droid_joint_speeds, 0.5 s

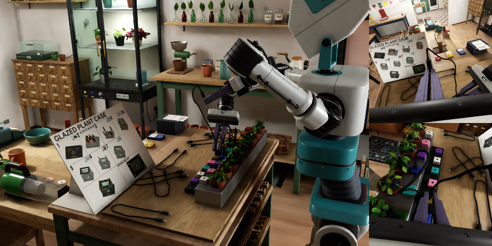R joints 85 38 -95 95 115 -51 -49, 470 -8 81, -4 65 -76, 100 7 1, 12. L joints 135 30 -105 134 -113 82 101, 470 88 315, 84 -1 -54, -6 -100 -7, 4. Torso joints 398. Base. Camera -56 1386 721, 41 -85 -33, -90 -43 -3

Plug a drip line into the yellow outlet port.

[0.00, 0.02, 0.03, 0.01, 0.03, -0.02, 0.00, 1.00, 0.00, 0.00, 0.00, 0.01, 0.00, 0.01, 0.01, 1.00, 0.001, 0.000, 0.000, 0.000]
